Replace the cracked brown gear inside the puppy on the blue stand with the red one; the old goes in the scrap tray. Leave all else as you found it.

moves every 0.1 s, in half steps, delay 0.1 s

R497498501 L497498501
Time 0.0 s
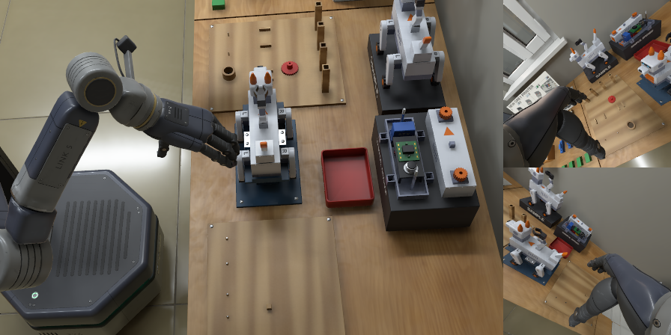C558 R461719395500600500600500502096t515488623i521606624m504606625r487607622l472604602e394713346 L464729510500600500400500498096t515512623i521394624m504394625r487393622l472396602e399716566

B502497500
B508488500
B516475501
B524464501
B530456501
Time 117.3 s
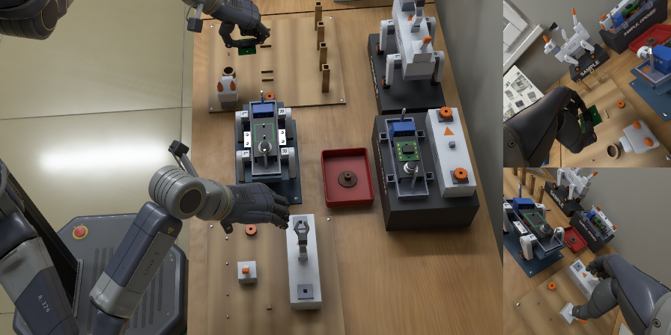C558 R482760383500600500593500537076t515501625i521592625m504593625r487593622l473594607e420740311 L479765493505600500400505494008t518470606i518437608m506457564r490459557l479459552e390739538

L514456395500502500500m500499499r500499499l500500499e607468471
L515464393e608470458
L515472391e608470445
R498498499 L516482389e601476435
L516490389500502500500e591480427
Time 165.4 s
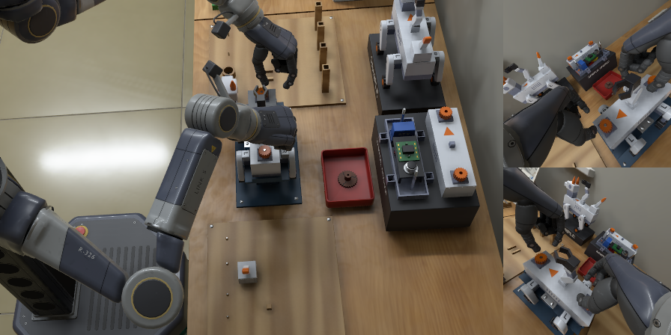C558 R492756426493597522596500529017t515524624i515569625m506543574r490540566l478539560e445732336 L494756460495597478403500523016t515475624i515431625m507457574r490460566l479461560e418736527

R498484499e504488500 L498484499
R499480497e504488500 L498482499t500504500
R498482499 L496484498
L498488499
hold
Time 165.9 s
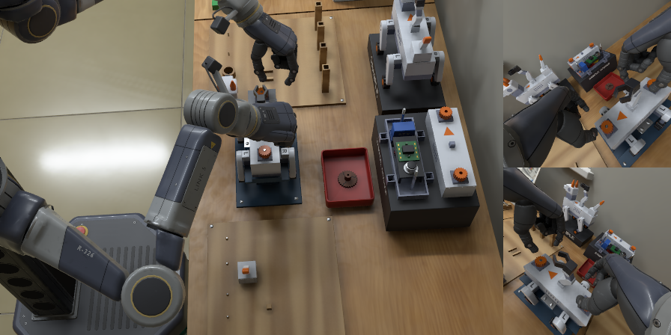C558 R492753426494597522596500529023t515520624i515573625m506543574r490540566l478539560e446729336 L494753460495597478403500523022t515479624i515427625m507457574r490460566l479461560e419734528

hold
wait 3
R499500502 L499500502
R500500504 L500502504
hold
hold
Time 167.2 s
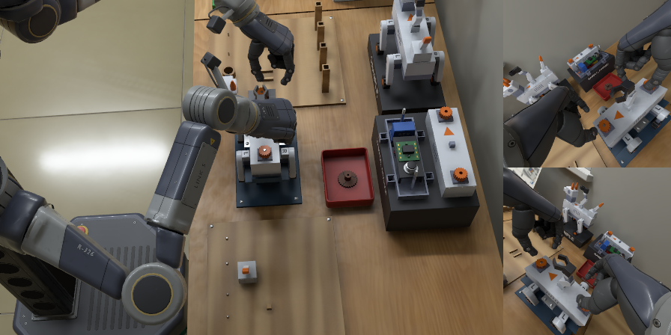C558 R491750425493597521596500529019t515523624i515571625m506543574r490540566l479539560e446728336 L492751459495597478403500523019t515477624i515430625m507457574r490460566l479461560e418733528

R482518466t500509498i501491498m500500498r500501498l500500498 L477506483t501492499i501508499m500500498r500499498l500500498
R490528483t500502500i500498500m500500501r500501500l499500500 L489516491t500499500i500501500m499500500r500499500l501500500
R496518494t500505499i500495499m500500499r500500499l500500499 L496512498t500502500r500500501
R498506499t499495501i499504501m500500501r500500501l500500501 Ll500500501
hold
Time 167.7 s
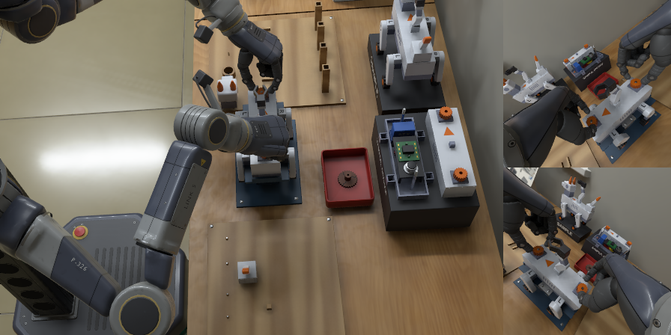C558 R488753419493597522596500529010t515529623i516566624m506543573r490541565l478539559e441732330 L487753455495597478403500523014t515474624i516432625m506457574r490459566l479461559e418735528

Rt500495501r500500501
R496500498 L497500497
R496510498 L498510499
R495518502e498504499 L498520504
R490514522 L503516523
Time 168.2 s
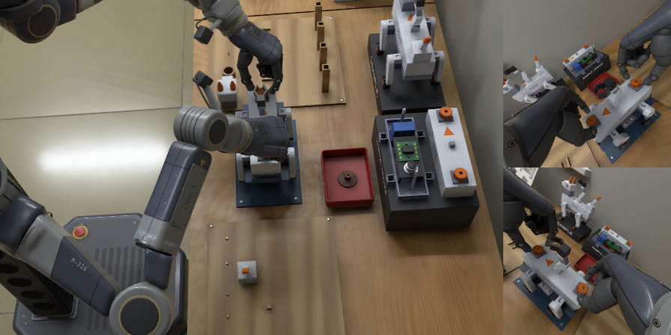C558 R488754419493597522596500529016t515525624i515569625m506543574r490540566l478539559e441732330 L487754455495597478403500523016t515475624i516431625m506457574r490460566l478461560e417735528

R485504539 L506504542
R477500527 L493498536e476500515
R474498499500502500500 L477498512e482498512
R483498473 L473498482
R496498459 L479500464
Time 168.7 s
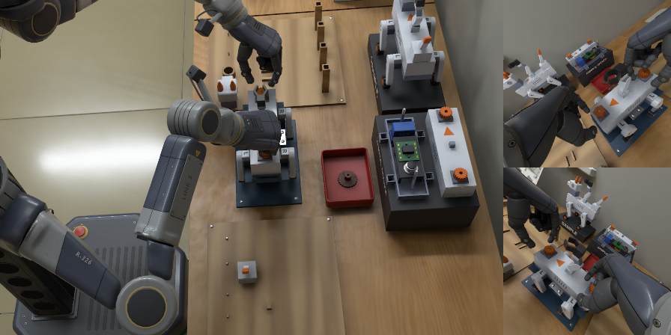C558 R484756424493597521596500529016t515525624i515569625m506543574r490540566l478539559e442733332 L486756462495597478403500523016t515475624i516431625m506457574r490460566l478461560e412737531

R501500454 L478500460
R499500447 L472500455
R503500438i499497499e476500465 L470500443
R518500436i497493499 L479498434i502510500
R549500454i494489498 L516500439i503518499
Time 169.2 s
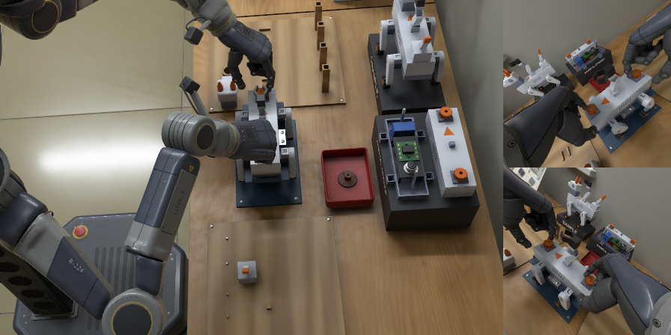C558 R482756419493597523595500532021t515524624i521577627m506543574r490540566l478539559e437735325 L481756457496597478402501519024t515475624i513417626m506457574r490460566l478461560e414737530

R559498495i496482498 L554498471i503519498e536486479
R539498539i499497499 L553498515i500503499e513490495
R512498556i500502500 L533500545i499498500e492498508
R499498552 L523500547i499496501e489500510
R499498546 L522498538
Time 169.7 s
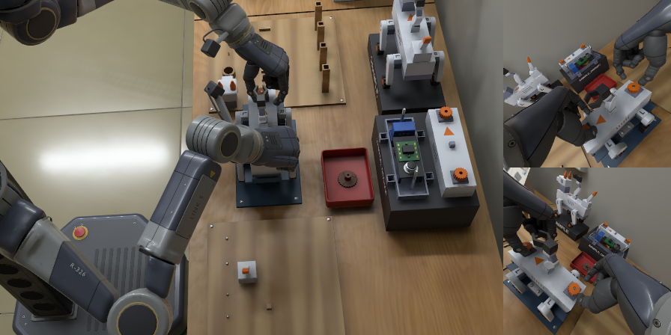C558 R492756417493597521596501529017t513523624i515567625m506543574r490540566l478539559e441732329 L490756451494597478403499523016t518476624i516433625m506457574r490460566l478461560e420736525

R497500547t509505501 L523498543t493498500
R486500546t512510501 L512500551t489495500
R459500528t518514501e498502499 L477506547t486493500
R439500499t519518499e483508473 L444504538t481493500
R455500467t505505499 L443506501t482496500
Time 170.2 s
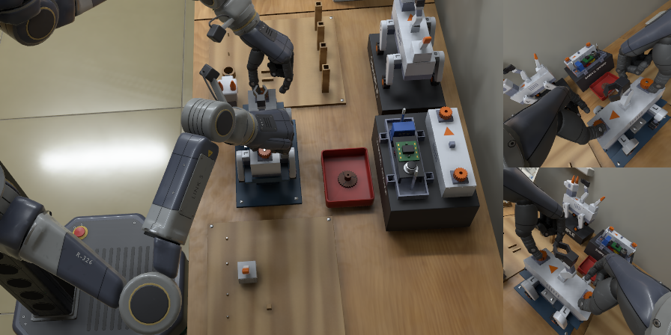C558 R489756425493597522596500529019t513522625i515569625m506543574r490540566l478539559e444731335 L491755459495597477403500522018t530477624i515431626m506457574r490460566l478461560e416736528

R486498452t498498500 L463498464t494500500
R498498449 L475496454t500502500
R497500448t497497500 L472498455
R500500445 L471500448e517496492
R510500443t499499500i498488499 L479500438i503511499
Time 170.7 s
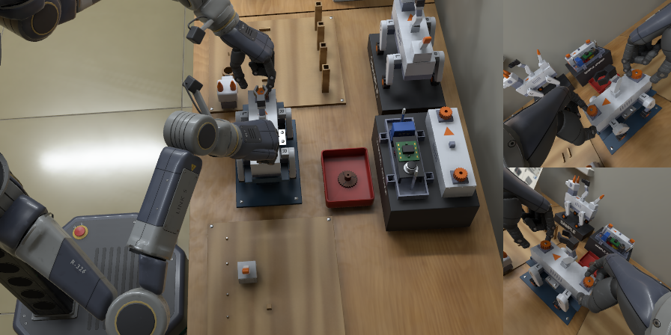C558 R483756418493597522595500531021t516525624i518579626m506543574r490540566l478539559e438735327 L482756458496598479402500520021t514475624i513422626m506457574r490460566l478461560e413738530

R531498479i499485499 L517498453i503519498
R557498519i500495500e531482533 L557496486i501508499
R543500545i500501500e534480537 L557502519i499500500
R514500548e525488533 L534502537
R498498545e521494531 L520498539i499498500
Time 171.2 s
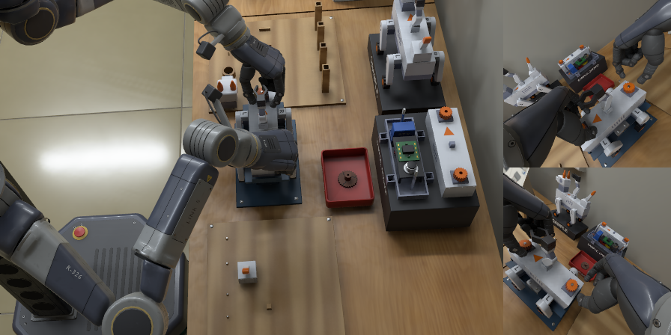C558 R492756415493597522596500529016t515524624i515567625m506543574r490540566l478539559e440732328 L489756449494598479403499523016t515476624i516433625m506457574r490460566l478461560e421736525

R496496544e520496533 L520496539
R496500549t509505500e520496535 L522498545t493497499
R487500549t512509500e516494529 L514500552t491494499
R459500528t516514501 L475506548t487491499
R439500499t517519500 L442506531t485489499
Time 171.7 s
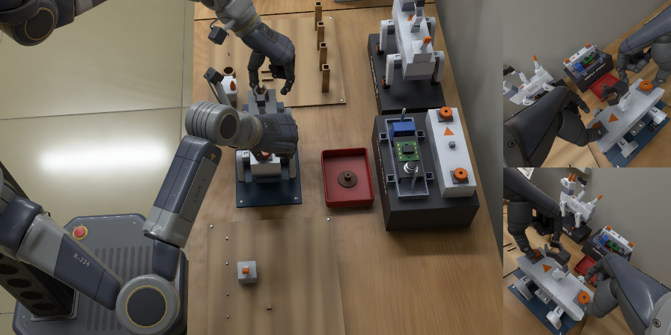C558 R491756423493597521596501529029t501512623i515569625m506543574r490540566l478539559e444730335 L493755457494597478403500523024t529484625i515431625m506457574r490460566l478461560e418735527

R456500465t506505500 L444504493t487494499e473512512
R484498451t500498500 L462496461t497500500
R497498448 L474496456t501502500
R496500450t498497500 L471500457t503503501
R500500445i498493499e476500465 L471500448
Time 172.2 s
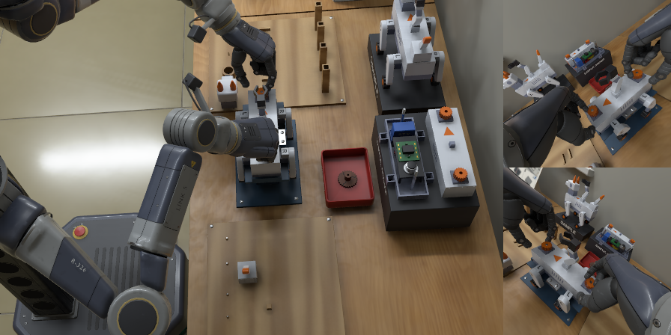C558 R483756419494597522595499530018t516526624i517575626m506543574r490540566l478539559e439734328 L483756459496598479402500521018t513474624i514426626m506457574r490460566l478461560e413738530

R512500442t499499500i496488498 L478498436i502510499
R533500471i498483498 L515498446i504519499
R554496515i500494499 L556496481i502511499e538484479
R543500547i500501500 L556502521i500501500e518486493
R515502550 L534502541e495496507
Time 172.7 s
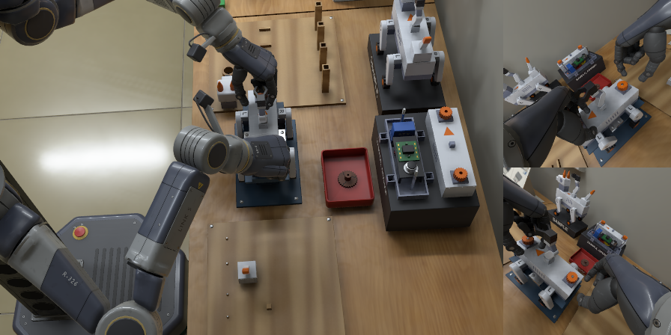C558 R490756411494597522596500529015t515524624i515566625m506543574r490540566l478539559e438733325 L486756447495598479403500523016t515476625i516434625m506457574r490460566l478461560e421736525

R499498546 L521498542i499497501e486502511
R498496545 L521496538i499498500e493498506
R494500548t509506501 L521498542t493497499e489498510
R491500551t512510501 L518502549t488497499
R492500542t518514501 L513502545t485494499
